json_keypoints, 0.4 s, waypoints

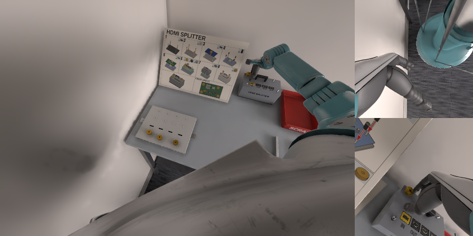R 472 -656 953, 3 0 -100, 70 -71 2, 20, tips 16 24 124, 14 74 126, 6 44 74. L -23 256 644, -71 0 -70, -70 3 71, 96, tips 15 12 123, 21 -106 124, 4 -106 125. Base. Head -26 57. Camera 94 -31 1480, 49 -23 -84, -43 -90 0
{"right": {"points": [468.5, -655.6, 1072.7, 457.7, -642.0, 952.3, 485.5, -670.1, 953.1], "thumb": [15.6, 24.4, 124.3], "index": [14.1, 74.3, 126.0], "middle": [6.2, 43.6, 74.1]}, "left": {"points": [62.7, 256.4, 728.7, -63.4, 257.8, 685.5, 18.2, 254.5, 603.1], "thumb": [15.1, 12.0, 123.1], "index": [21.2, -105.7, 124.2], "middle": [4.1, -106.2, 125.3]}, "base": [0.0, 0.0, 0.000], "head": [-0.445, 1.001]}

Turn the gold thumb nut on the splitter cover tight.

{"right": {"points": [491.2, -668.9, 1072.5, 481.2, -656.6, 952.2, 506.2, -681.9, 952.8], "thumb": [15.1, 25.0, 124.4], "index": [14.8, 67.2, 124.8], "middle": [6.1, 43.6, 73.3]}, "left": {"points": [63.4, 256.4, 728.1, -62.9, 258.0, 685.6, 18.2, 255.0, 602.7]}, "base": [-0.4, 0.5, 0.000], "head": [-0.443, 1.001]}
